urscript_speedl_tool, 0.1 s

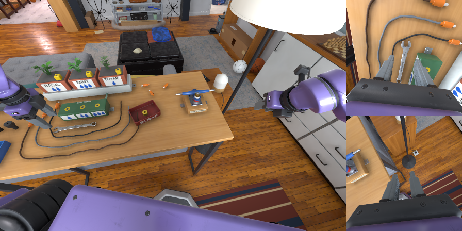R 344 371 305, 7 86 50, 99 1 -15, 28. L -480 431 277, 1 100 1, -19 -1 98, 50. Base. Head 10 54. Camera 514, 2 82 58, 100 -2 0

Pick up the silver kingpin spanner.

speedl(in_tool([0.000, 0.000, 0.000, 0.00, 0.00, 0.00]), a=5) # right
rq_move(179) # right
speedl(in_tool([0.000, 0.000, 0.000, 0.00, 0.00, 0.00]), a=5) # left
rq_move(120) # left
set_base([0.000, 0.000, 0.00])
set_head([0.00, 0.00])
